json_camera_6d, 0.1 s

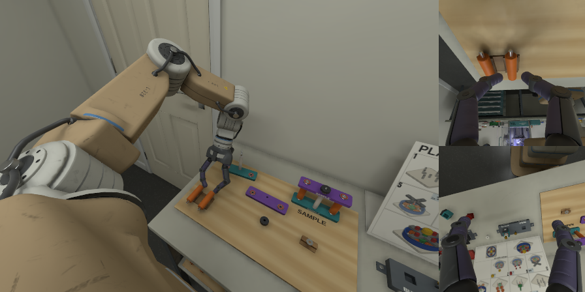R 388 218 111, 0 78 62, -67 -46 58, 126, tips 0 -74 146, 0 74 147. L -29 139 594, -25 94 24, 84 34 -43, 28, tips 0 23 146, 0 -22 146. Base. Head 48 39. Camera 549, 0 -78 -63
{"right": {"position": [0.388, 0.218, 0.111], "rotation": [-0.746, 0.416, -0.520, -0.667, -0.465, 0.583], "gripper": 0.126, "thumb": [0.000, -0.074, 0.146], "index": [0.000, 0.074, 0.147]}, "left": {"position": [-0.029, 0.139, 0.594], "rotation": [0.484, -0.094, 0.870, 0.838, 0.337, -0.429], "gripper": 0.028, "thumb": [0.000, 0.023, 0.146], "index": [0.000, -0.022, 0.146]}, "base": [0.000, 0.000, 0.000], "head": [0.841, 0.673]}

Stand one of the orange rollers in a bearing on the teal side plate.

{"right": {"position": [0.388, 0.218, 0.111], "rotation": [-0.745, 0.417, -0.520, -0.667, -0.465, 0.583], "gripper": 0.126, "thumb": [0.000, -0.074, 0.146], "index": [0.000, 0.074, 0.147]}, "left": {"position": [-0.029, 0.145, 0.598], "rotation": [0.477, -0.103, 0.873, 0.843, 0.336, -0.421], "gripper": 0.029, "thumb": [0.000, 0.023, 0.146], "index": [0.000, -0.022, 0.146]}, "base": [0.000, 0.000, 0.000], "head": [0.841, 0.673]}
